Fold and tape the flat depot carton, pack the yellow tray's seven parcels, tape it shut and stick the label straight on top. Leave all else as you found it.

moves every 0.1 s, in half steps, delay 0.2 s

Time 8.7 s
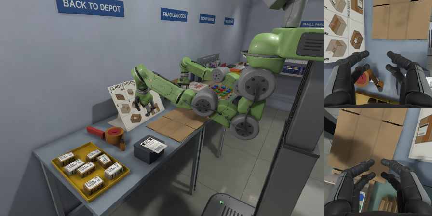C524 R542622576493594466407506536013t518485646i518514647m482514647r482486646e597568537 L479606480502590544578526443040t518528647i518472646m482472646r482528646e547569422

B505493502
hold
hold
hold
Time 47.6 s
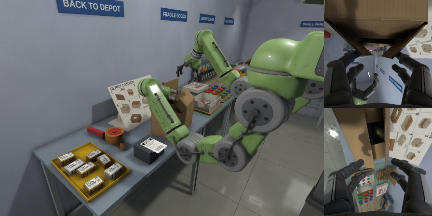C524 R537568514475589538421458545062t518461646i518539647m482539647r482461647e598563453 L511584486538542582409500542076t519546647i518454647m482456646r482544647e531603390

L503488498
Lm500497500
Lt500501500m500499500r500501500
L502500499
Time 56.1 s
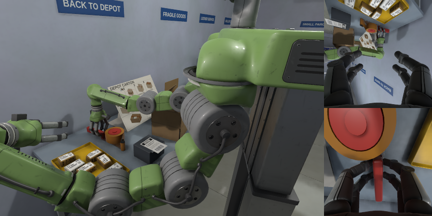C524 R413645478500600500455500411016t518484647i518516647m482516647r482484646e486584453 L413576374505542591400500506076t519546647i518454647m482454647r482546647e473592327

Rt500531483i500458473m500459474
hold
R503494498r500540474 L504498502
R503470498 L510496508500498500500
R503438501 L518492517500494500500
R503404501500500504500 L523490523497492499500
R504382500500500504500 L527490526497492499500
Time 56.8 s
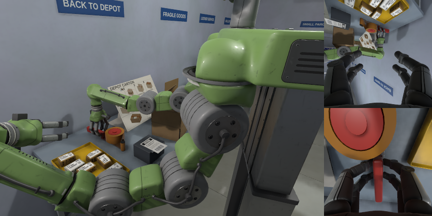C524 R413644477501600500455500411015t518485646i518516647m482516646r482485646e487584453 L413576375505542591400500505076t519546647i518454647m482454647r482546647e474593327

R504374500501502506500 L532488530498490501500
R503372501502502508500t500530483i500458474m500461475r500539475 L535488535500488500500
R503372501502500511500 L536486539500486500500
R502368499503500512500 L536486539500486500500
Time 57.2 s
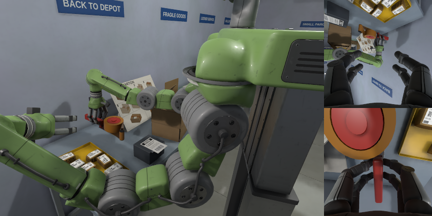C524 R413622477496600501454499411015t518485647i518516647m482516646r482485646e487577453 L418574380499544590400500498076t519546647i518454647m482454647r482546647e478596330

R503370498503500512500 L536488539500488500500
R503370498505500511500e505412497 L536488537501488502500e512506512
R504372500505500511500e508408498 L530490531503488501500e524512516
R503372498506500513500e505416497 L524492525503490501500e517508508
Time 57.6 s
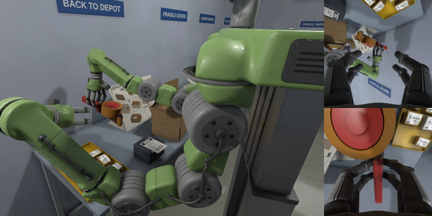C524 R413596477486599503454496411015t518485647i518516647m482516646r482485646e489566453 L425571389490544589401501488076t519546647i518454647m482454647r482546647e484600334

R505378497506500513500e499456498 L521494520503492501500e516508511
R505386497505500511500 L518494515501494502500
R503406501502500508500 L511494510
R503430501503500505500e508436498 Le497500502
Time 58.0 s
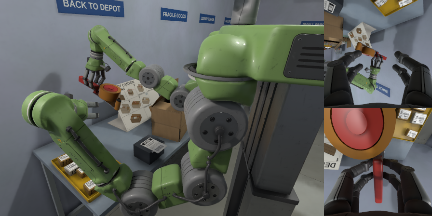C524 R413570477475597508455495411015t518485646i518516647m482516646r482485646e490551452 L430570395482543589402500480076t519546647i518454647m482454647r482546647e489603337

R503462498e507462496
Re500486500
R503496498500500500500 L503500498
hold
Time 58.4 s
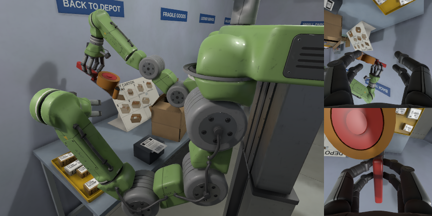C524 R413555478470595510455495411015t518485646i518516647m482516646r482485646e491541452 L431569396481543589402500479076t519546647i518454647m482454647r482546647e490603338

R504498500499500498500
hold
hold
hold
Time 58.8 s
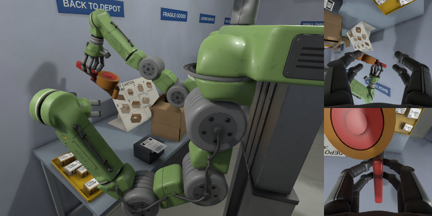C524 R412555478470595510455495411015t518485646i518516647m482516646r482485646e491541452 L431569396481543589402500479076t519546647i518454647m482454647r482546647e490603338

R503496498501500497500
L502498496
hold
hold
hold
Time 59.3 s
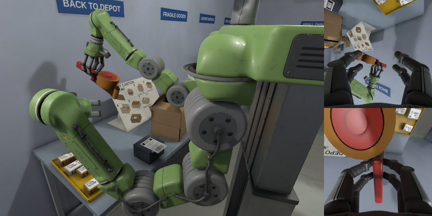C524 R412555478470595510455495411015t518485646i518516647m482516646r482485646e491541452 L431569396481543589402500479076t519546647i518454647m482454647r482546647e490603338

B499499497
B496495488
B492490475
B488486462
B484482451
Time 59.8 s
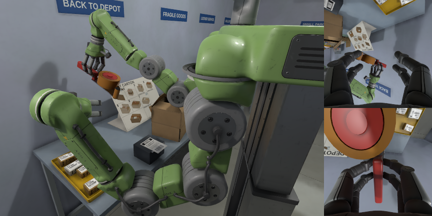C524 R414555479471595511454496411015t518485646i518516647m482516646r482485646e493541453 L432569398483542589402500481076t519546647i518454647m482454647r482546647e490603339

B481478441
L505498501 B478474433
B476473427
B475472424
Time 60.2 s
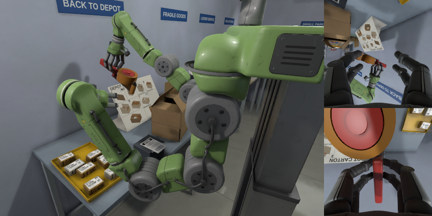C524 R438555504472595514442495419015t518485646i518516647m482516646r482485646e512541467 L444569421495542590400500495076t519546647i518454647m482454647r482546647e494603354

B474472422
B475472424
B476473428
B478475434
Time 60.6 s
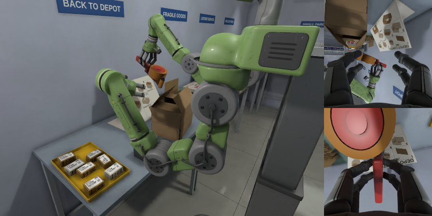C524 R483555537476595520425495434015t518485646i518516647m482516646r482485646e547541484 L471569454515543589401500517076t519546647i518454647m482454647r482546647e504603378

B481479442
B485483452
B489487464
B493491477
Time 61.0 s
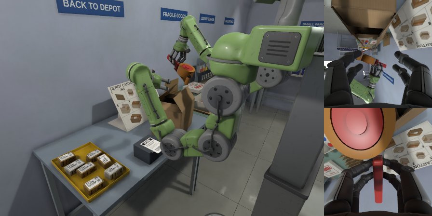C524 R529555556480595524414495450015t518485647i518516647m482516646r482485646e580541492 L501569478532543584407500536076t519546647i518454647m482454647r482546647e517603396

B497496490
hold
hold
hold
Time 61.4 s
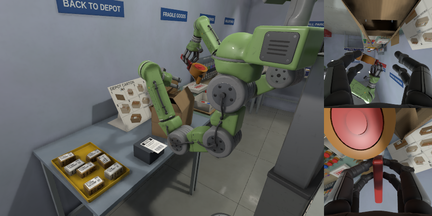C524 R547555561482595526410495456015t518485647i518516647m482516646r482485646e593541493 L512569485539543582410500543076t519546647i518454647m482454647r482546647e523603403

hold
L505496497500500500500
hold
hold
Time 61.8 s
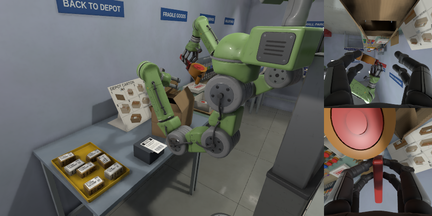C524 R546555561483595526410495456015t518485647i518516647m482516646r482485646e593541493 L511569484539542582410500543076t519546647i518454647m482454647r482546647e523603402

hold
hold
R510506508494494513500
R520520521486488532500
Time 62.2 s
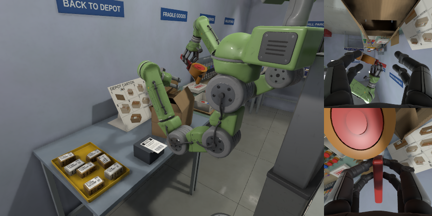C524 R546555561482595526410495456015t518485647i518516647m482516646r482485646e593541493 L512569484539543582410500543076t519546647i518454647m482454647r482546647e523603403

R532532537483482550500
R540536546483480564500
R542534550489484574500
R540528551497494579500
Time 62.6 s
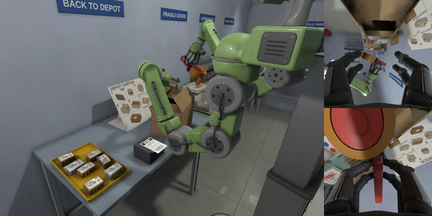C524 R548559565461591517417474451015t518485647i518516647m482516646r482485646e601547497 L511569484539542582410500543076t519546647i518454647m482454647r482546647e523603402

R538520547506506579500
R536520544512516577500
R530536538515524571500
R525560534516530561500
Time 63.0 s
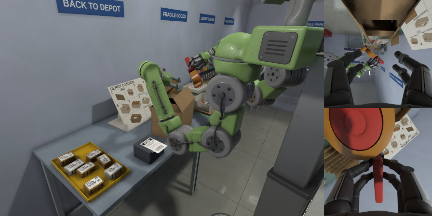C524 R555566576418557512446434447015t518484647i518515647m482516646r482485646e619567502 L512569485539543582410500543076t519546647i518454647m482454647r482546647e523603403

R522582529515532552500
R516590518512530542500
R503584493507520526500
R490566471503510512500
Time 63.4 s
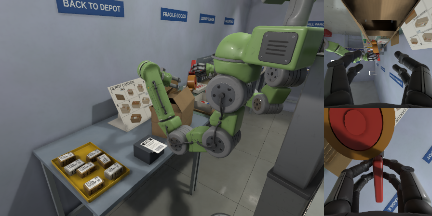C524 R560576585407513533469422446015t518484647i518515646m482516646r482485646e626592491 L512569484539543582410500543076t519546647i518454647m482454647r482546647e523603403

R491536473t501532482i500459473m500460475r500540474
R496510486
hold
hold
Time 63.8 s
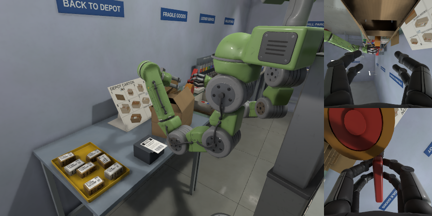C524 R560591582410501543474420446015t518484647i518515646m482516646r482485646e626604480 L512569485539543582410500543076t519546647i518454647m482454647r482546647e523603403

R499496498499500503500 L500522496
R497496499 L497546495
R497494499 L497556495502498499500
R497492499 L500556496
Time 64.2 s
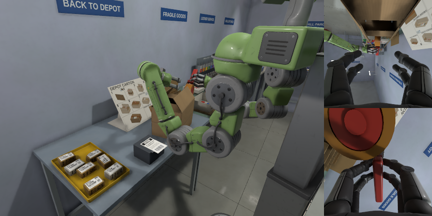C524 R560591582410501543474420446015t519485647i518515646m482516646r482485646e626604480 L512571484539543582410500543076t519546647i518454647m482454647r482546647e524604402

L502554496
R499494498 L502550496
R498496497 L501548497
R496496493500500500500 L499544498
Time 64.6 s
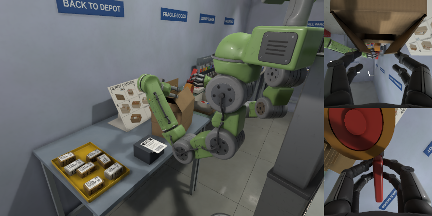C524 R559590583409500543474420446015t519485647i518515646m482516646r482485646e625604480 L511583484538542582409500542077t519546647i518454647m482454647r482546647e529610397

R494498490 L498542497
R494498487 L500540496i500501500
R494500487500500500500 L499536498498500501500
R494500487 L499534498i500501500
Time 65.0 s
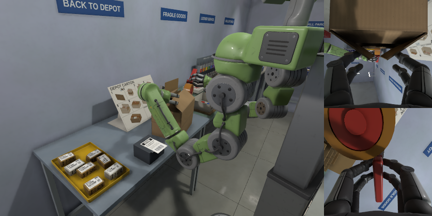C524 R558590582409500543474420446015t519485647i518515646m482516646r482485646e625604480 L511591484538542582409500542078t518546647i518453647m482454647r482546647e533614394

R494502487503500501500 L499532498
R494500487501500502500 L497528499t501502500i500499500
R491494485491500505500 L497524499t501503500
R490484483485500507500 L499522498i500497500
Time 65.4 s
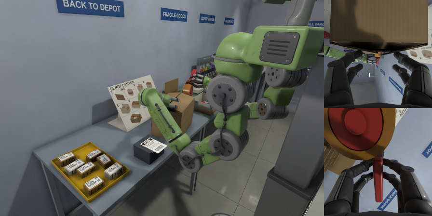C524 R558591580410500543474421444015t519485647i518515646m482516646r482485646e625605478 L512596484538542583409499542071t518544646i518456646m482454647r482546647e535616392

R492472486489498505500 Lt502505500i500496500
R495458489t500534480i500461475m500459473r500540473 Li500495500
R493440485502500499500 Lt502505501i500494501
R489424481511500495500 Lt502506501i500493501
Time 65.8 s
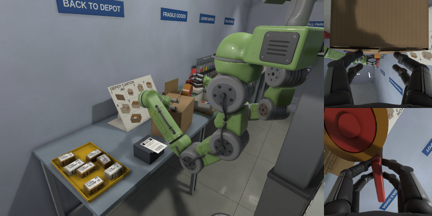C524 R557588578410500543476418448015t518482647i518513646m482516646r482485646e625605476 L512598484538542583409499542070t518544646i518458646m482454647r482546647e535616392

R485406472528498488500 Li500492501
R482396462541498482500 Li500491501
R474406446546500479500 Lt501505500
R467430431546500479500 Li500490501
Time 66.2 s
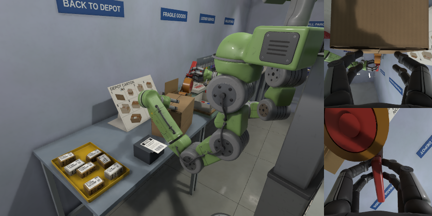C524 R555574574409500542472426439015t517483646i518514646m482516646r482485646e624602477 L511598484538542583409499542072t518545647i518458646m482454647r482546647e535616392

R463452420542500481500 Lt501505499
R460468414541500482500 Li500490500
R464484421542500481500 Li500490500
R468492428544498480500 Li500490500
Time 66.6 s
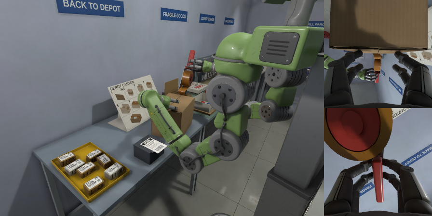C524 R549559561410500543462456419015t518483646i518514646m482516646r482485646e621602472 L511598484538541583409500542074t518546647i518456647m482454647r482546647e535616392

R465494423536498483500i500459473r500541472 Li500490500
R463490420528498488500 L499512498i500491500
R474496446515500493500 Lt501502500
Lt501501501
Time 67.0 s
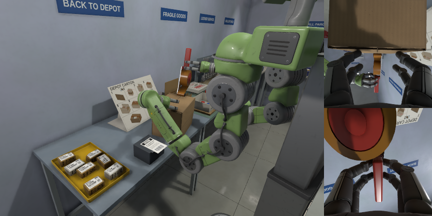C524 R541556544410500543458487410015t518485646i518516646m482516646r482485646e620605463 L511598484538541583409500542079t519548646i518454647m482454647r482546647e535616392

hold
hold
R482500462509498495500 L502496499t501501500
R462496422516500492500 L496480500500502500500i500493499
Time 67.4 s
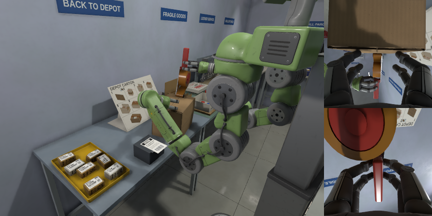C524 R538555537410499543457494410015t518485646i518516646m482516646r482485646e620607459 L511598484538541583409500542079t519547647i518453647m482454647r482546647e535616392

R455496403518500491500 L470474509508502498500i500498499
R457496402518500491500 L440478517516500492500t499498500i500505500
R455498403518498491500 L416488528523500488500i500507500
R456498405518498491500t501532482i500457472m500459473 L403494533529500487500
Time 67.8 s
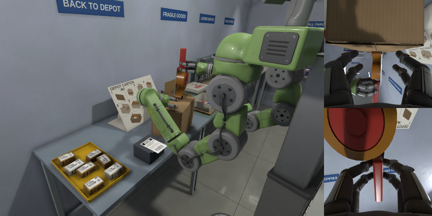C524 R532554525410500543457503410015t518485646i518516646m482516646r482485646e620608453 L509595485539540583409500542086t520548647i518447646m482454647r482546647e533615393

R457500407518498491500 L413504530526498489500
R458502404518498491500 L435512521521498492500
R457504398519500493500 L467520511
R455508394521500492500 L490526503
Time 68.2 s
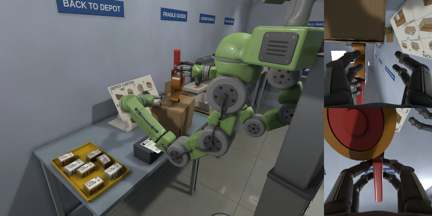C524 R522553505410500543458518411015t518485646i518516646m482516646r482485646e621609445 L490594492542521588410501543078t519547647i518453646m482454647r482546647e522613398

R450512387522498489500 L502524499500498500500
R447516382522498489500 L503518498
R445520382523498488500 L502512499
R443524383525498487500
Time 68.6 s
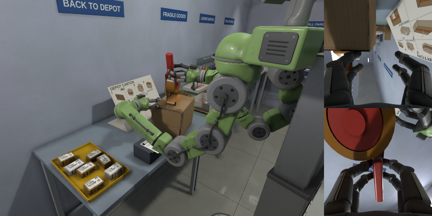C524 R512554483410500543459534415015t518484646i518515646m482516646r482485646e620610441 L486599493542516589410500543077t519547647i518454646m482454647r482546647e521613398

R446532388533498485500
R449538397542498481500
R459540413541498480500 Li500500501
R468534428537498484500 Li500501501
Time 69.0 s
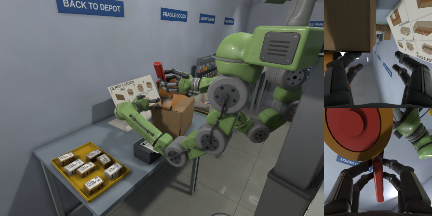C524 R501558458410500543464555425015t518484646i518515646m482516646r482485646e614611436 L485599493542515590409501542077t519547647i518454646m482454647r482546647e521613398

R480540451526500489500 L504510500
R491538473516500492500
R499530494510498497500t499530483m500458473 Li500502500
R504522507508498498500
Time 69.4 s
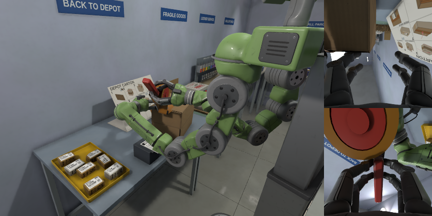C524 R493568442410500543472577442015t519486646i518517647m482516646r482485646e611612432 L485599493542515590409502542078t519546647i518453647m482454647r482546647e521613398

R511512519513500494500
R513508522520500490500
R510520517516500492500
R507536512507500496500
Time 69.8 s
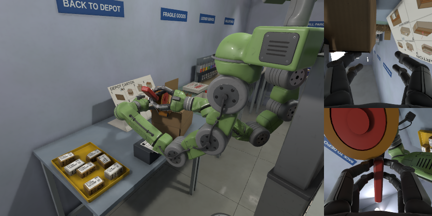C524 R493573443409500542475581448015t518486646i518517647m482516646r482485646e614613433 L485599493542515590409502542077t519546647i518454647m482454647r482546647e521613398

R512518523495500503500
R520490541484502508500t500527484i500453470
R528468553474502511500 Li500502500
R530462557472502512500
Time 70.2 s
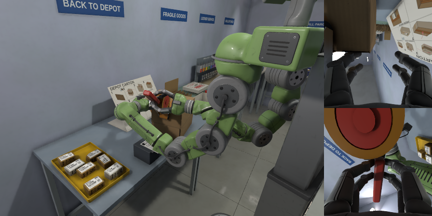C524 R495578446409500541477583449015t519488645i518519647m482516646r482485646e618614435 L485599493542515590409502542077t519546647i518454647m482454647r482546647e521613398

R521470543482502509500t499526485i500453471
R512484523489502505500
R499490498485502507500
R491486477478502511500
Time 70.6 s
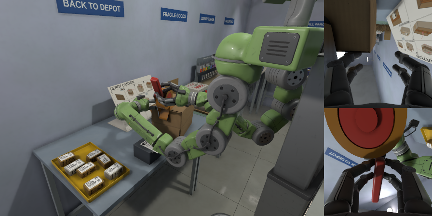C524 R499572455409500541470568433015t519489645i518520647m482515646r482484646e621614437 L485599493542515590409502542077t519546647i518454647m482454647r482546647e521613398

R492464472482502509500m501459474r501540474
R500440481
R508414498497500502500
R512402512495500503500
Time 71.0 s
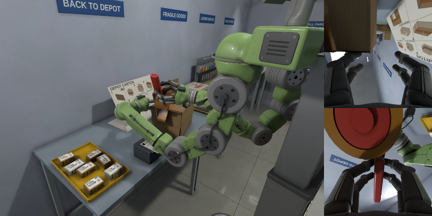C524 R498568453409500542465555424015t519488646i518519647m482516646r482485645e617613436 L485599493542515590409502542077t519546647i518454647m482454647r482546647e521613398

R512432512
hold
R502498499i501454470m501458473r501540474
Li500501500
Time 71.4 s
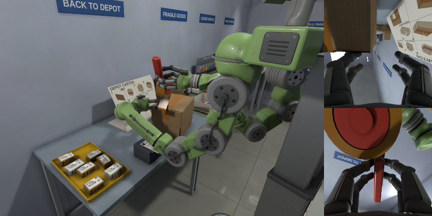C524 R500551454410500543463551422015t519487646i518518647m482516646r482485645e609607435 L485599493542515590409502542077t519546647i518454647m482454647r482546647e521613398

hold
hold
R503498501
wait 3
R503488501 L492480491t500502500i500499500m500498500r500502500
R503476501 L481450481i500498500
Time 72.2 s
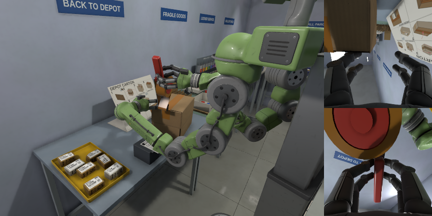C524 R500551454409500543464551422015t519487646i518518647m482516646r482485645e609607435 L485599493542515590409502542077t519546647i518454647m482454647r482546647e521613398

R502468499 L468416466
R503468498 L464412452494504506500
R505470497 L484458454474514518500
R505472497t499527485i501454470m501458473r501540475 L510518463454524528500
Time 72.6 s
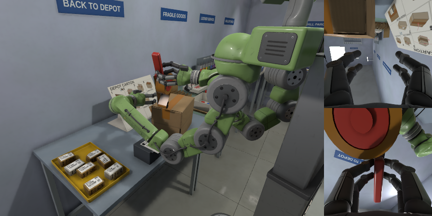C524 R499547454409500543464551422015t519487646i518518647m482516646r482485645e606606434 L480587488542516589409501542080t519548647i518453647m482453647r482547647e516611398

R504472500i501454470m501458473r501540475 L526552473444528534500
R505474501i501454470m501458473r501540475 L528560476444526534500
R505484501i501454470m501458473r501540475 L525550483455520530500
Ri501454470m501459473r501540475 L518536487468514524500
